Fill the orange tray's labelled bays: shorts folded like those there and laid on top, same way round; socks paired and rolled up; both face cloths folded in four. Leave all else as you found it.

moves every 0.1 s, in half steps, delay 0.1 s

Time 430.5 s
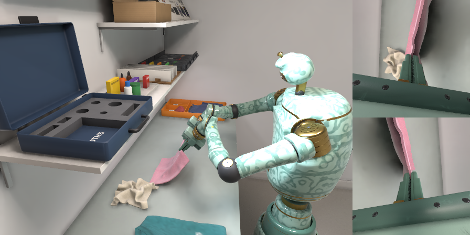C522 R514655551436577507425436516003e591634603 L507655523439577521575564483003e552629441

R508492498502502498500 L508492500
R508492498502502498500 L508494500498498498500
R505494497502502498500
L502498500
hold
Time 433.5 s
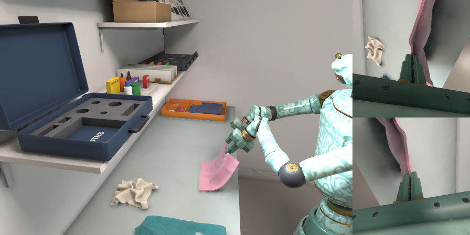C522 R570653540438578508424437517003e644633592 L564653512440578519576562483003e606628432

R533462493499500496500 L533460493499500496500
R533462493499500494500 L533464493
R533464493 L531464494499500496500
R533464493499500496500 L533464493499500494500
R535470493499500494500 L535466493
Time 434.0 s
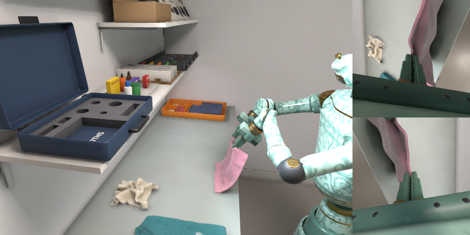C522 R578643538439579507422439517003e642628593 L572643511443580519578560483003e604623431

R539474492499500494500 L539474492499500496500
R543482491499500494500 L543482491499500494500
R547488491498500492500 L547486491496500493500
R549490490498500492500 L549488490
R549490490499500494500 L549490490499500494500
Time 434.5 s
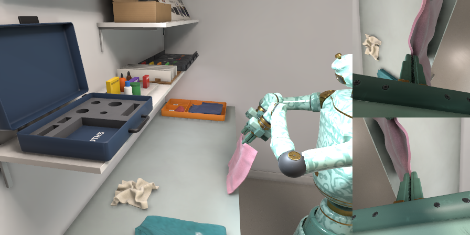C522 R589638535443582505420443518003e641620596 L583638508446582519580557482003e602615430

R549490490499500494500 L547488489498500492500e497476496
R545490491500500492500 L545490489
R528494496 L529494494499500496500
hold
R500500500
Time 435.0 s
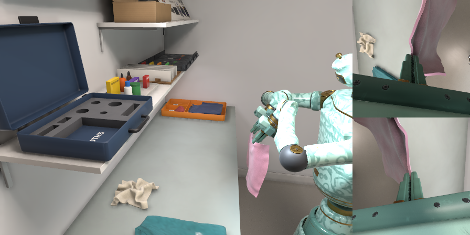C522 R599636533447584505417447518003e641612598 L593636506450584518583553482003e602609429

hold
R502498500
E500506
E500519
E500530
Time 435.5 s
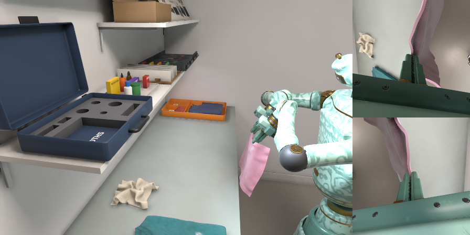C522 R599636533447585505417447518003e641611598 L593636506450584518583553482003e602609429

E500528
hold
hold
hold
hold
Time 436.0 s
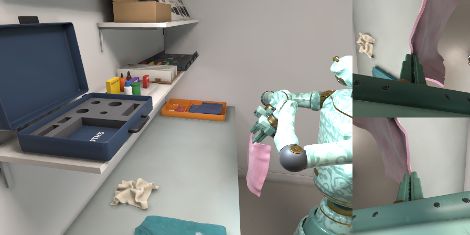C522 R599636533447585505417447518003e641611598 L593636506450584518583553482003e602609429

hold
hold
hold
hold
hold
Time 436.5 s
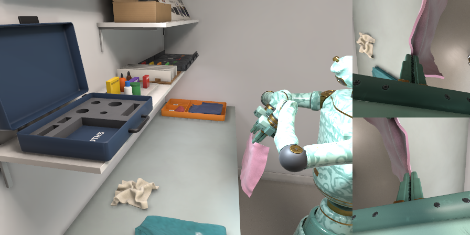C522 R599636533447585505417447518003e641611598 L593636506450584518583553482003e602609429

hold
hold
hold
hold
hold
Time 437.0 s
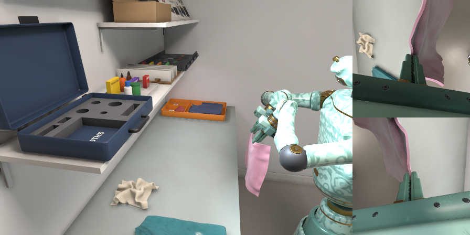C522 R599636533447585505417447518003e641611598 L593636506450584518583553482003e602609429

hold
hold
hold
hold
hold
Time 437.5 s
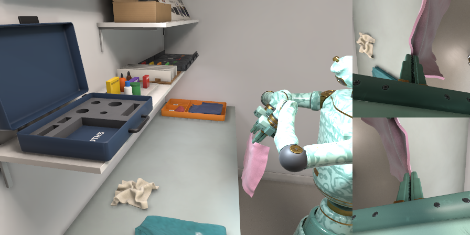C522 R599636533447585505417447518003e641611598 L593636506450584518583553482003e602609429

hold
hold
hold
hold
hold
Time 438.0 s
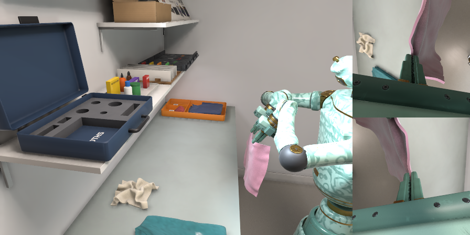C522 R599636533447585505417447518003e641611598 L593636506450584518583553482003e602609429

hold
hold
hold
hold
hold
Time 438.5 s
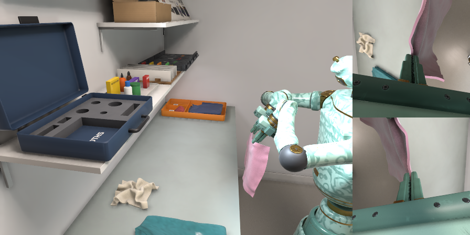C522 R599636533447585505417447518003e641611598 L593636506450584518583553482003e602609429

hold
hold
hold
hold
hold
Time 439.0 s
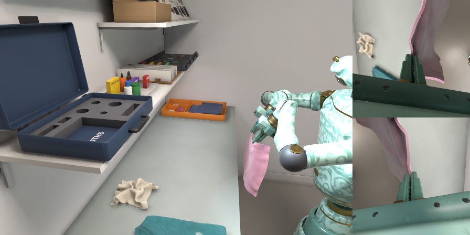C522 R599636533447585505417447518003e641611598 L593636506450584518583553482003e602609429

hold
hold
hold
hold
R502516500496498499500e507534503 L502514500500508498500
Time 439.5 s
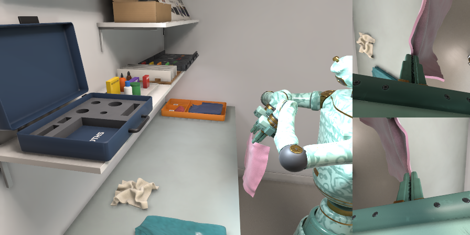C522 R599636533447585505417447518003e641611598 L593636506450584518583553482003e602609429

R502534500491496498500 L502532500500514498500
R500544500491494498500 L500540500500516498500
R502542500491494498500 L500538500498518498500
R504542497489496498500 L502538500500518498500
R502542500489496498500 L502538500500518498500
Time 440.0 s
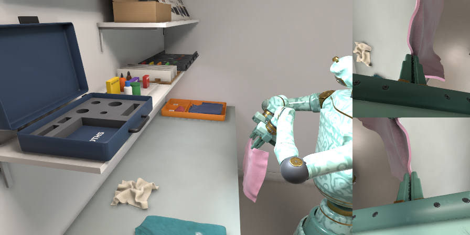C522 R599645533449586497415450518003e645624599 L593644506454586524581551470003e604619426

R500542500491494498500 L502538498500516498500
R500542500491494498500 L502540498500516498500
R500542500491496496500e531546500 L502542500500518498500
R500542500493498495500 L500542500500518500500
R498542500493498497500 L498544500500516500500e525546485
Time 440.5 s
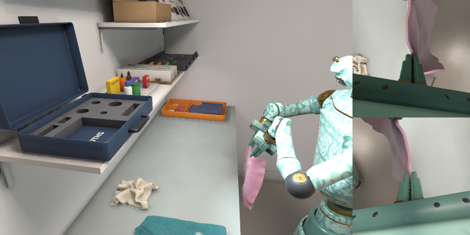C522 R599657533452587487413454519003e653637601 L593655506460587530576550457003e608631422

R496542501493498497500 L498546500502516500500
R496542501493496497500 L498546500502516498500
R498540500491496498500 L496546501500516498500
R498540500491498498500 L496546501500516500500
R498538500493498497500 L498542500502516500500
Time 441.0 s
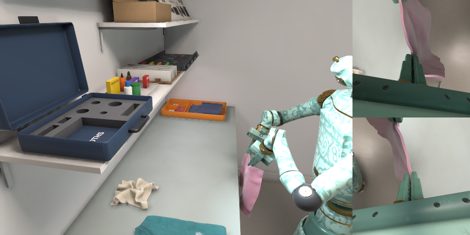C522 R598670533454587480411458520003e662646601 L592670506467587536568549446003e616643417

R498524500 L500526498502510500500
L500508500500504500500
hold
hold
hold
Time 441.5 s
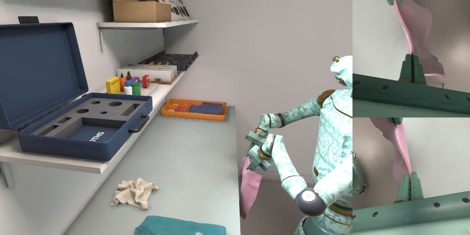C522 R598673534455587478411459520003e663648601 L592673507469587538566549443003e617645416

hold
L502498500
L504498499
hold
hold
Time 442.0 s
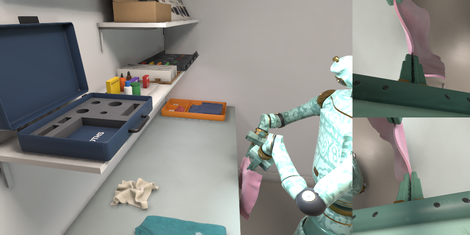C522 R597673534455587478411459520003e663648601 L592673506469587538566549443003e617645416

hold
hold
hold
R492508502 L492508502
R484518503500500498500 L482516502500498500500
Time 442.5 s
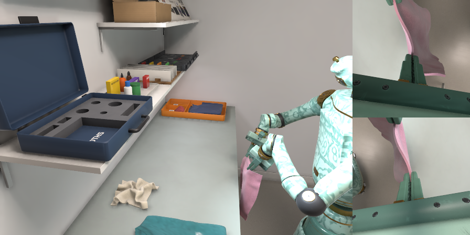C522 R597673534455587478411459520003e663648601 L592673506469587538566549443003e617645416

R480522504 L478520502502498500500
R480520504 L480520504502498498500
R480520504 L480520502502498500500
R481520506 L480520502502498500500
R479516506 L478518502502498500500
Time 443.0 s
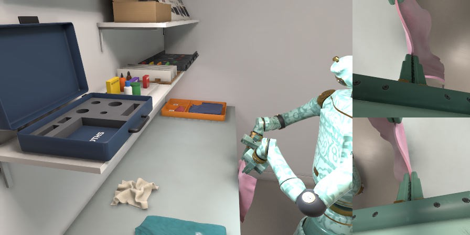C522 R592679535456587478411460520003e663650599 L586679507469587539567549445003e618647417

R477512507 L476514505502496500500
R473508507 L475510505
R473508505 L473508505500496498500
R473508505 L470508504502496498500
R473506505 L473508505502496500500
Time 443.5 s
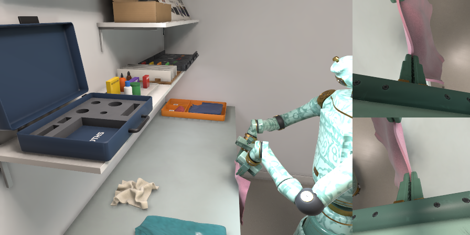C522 R584683537456587478411460520003e661650596 L578683509469587539570548447003e618647420

R473506505 L475508505502496500500
R473506507 L473506505
R473506507 L470506504502496498500
R473504505 L472506504
R473502505 L473502505500496500500
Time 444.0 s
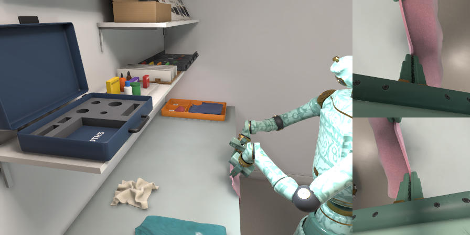C522 R577685538456587478410460520003e658649594 L571685510470587539573548450003e617647423

R473500507500500502500 L471500506
R471498508 L471498506500498502500
R471498506 L471498506502498502500
R471498506 L470498504
R471498506500500502500 L470498504
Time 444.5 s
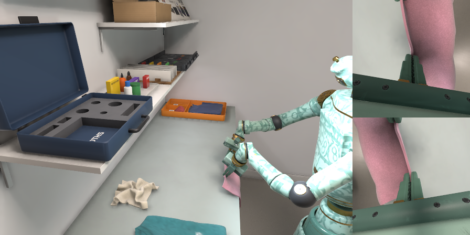C522 R568685540456587478411459519003e653647591 L562685512468587539573548452003e615645428

R471498506 L471498506500498502500
R473498507500500502500 L471498506502496502500
R471498508 L471498506
R471498506500500502500 L473498505500498500500
R471498506 L471500506500498500500
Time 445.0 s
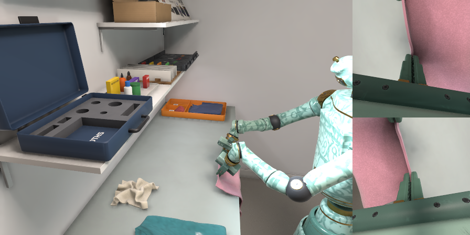C522 R561685542455586478411458519003e650646588 L555685514468586539574549454003e614644432

R473498505 L471500506
R471498506 L471498506502496502500
R471498508500500502500 L471498506
R471498506 L473498505
R475498505500502502500 L475498505500498500500
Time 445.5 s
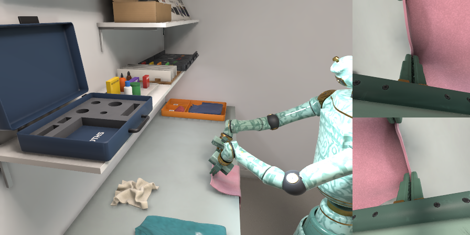C522 R553685544454586477411457519003e646643584 L547685516467586539575549455003e612641438

R484498503 L482498504
hold
hold
hold
hold
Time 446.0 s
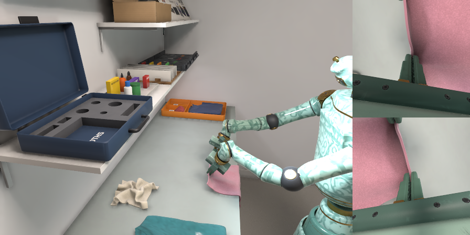C522 R550685544453586478412457519003e644642582 L544685516467586539575549456003e611639441

hold
hold
hold
hold
hold
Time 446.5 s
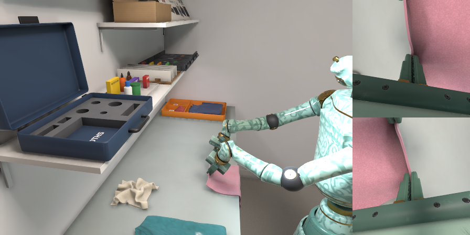C522 R550685544453586478412457519003e644642582 L544685516467586539575549456003e611639441

hold
hold
hold
hold
R494500501500500502500 L494498501502496502500
R486500503 L486498503
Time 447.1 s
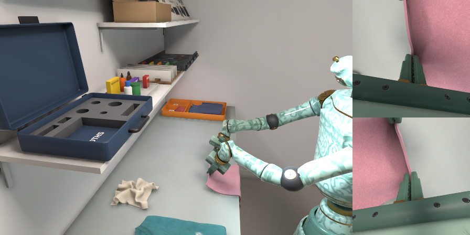C522 R550685544453585478412456519003e644642581 L543685516466585539575550457003e611639441

R483498505502500502500 L482500504502496502500
R482498504503500504500 L482498504502494502500
R482498504 L482498502502494502500
R483498505501500504500 L482498504502496502500
R483498505 L482498504502496502500
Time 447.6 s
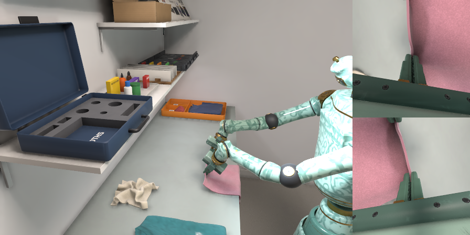C522 R545685546451585479413454519003e641639579 L538685518464584540576551461003e611637445

R484500503 L484498501502494502500
R490498502500502502500 L490498500
hold
hold
hold
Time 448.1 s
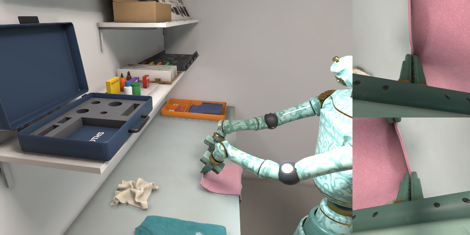C522 R542685546450584479414453519003e640639577 L536685518462584540577552463003e610636447

L502500500
hold
hold
hold
hold
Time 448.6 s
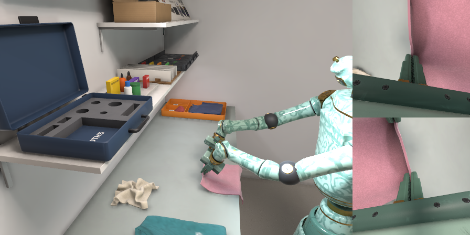C522 R542685546450584479414453519003e640639577 L536685518462584540577552463003e610637447

R498490511499502496500 L494490509499500494500
R500480518498506492500 L491484518500502490500
R509476515498504492500 L503478516500500490500
R521476502501502494500 L517476503498498492500
R526474497501500494500 L524472495499496494500
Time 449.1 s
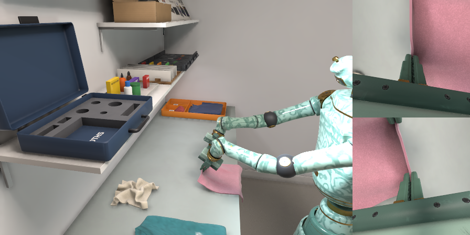C522 R544681549453586480412457522003e640637579 L537681521468586540580547463003e609632451

R525474495499498494500 L527474494499496494500
R526476497497498495500 L527476495499496494500
R526476497499498494500 L528476496500498492500
R528476496 L527476495501498494500
R530480496499498496500 L527478494499496496500
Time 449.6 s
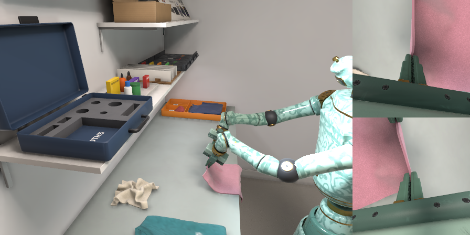C522 R551674547457588479410461521003e642637584 L544674519471588539584543466002e609634445

R531486494 L531484494
R532488496500500500500 L534488495
R533488493500500502500 L533490493500500500500
R533488493500498502500 L533488493
R534490495 L533488493500498502500
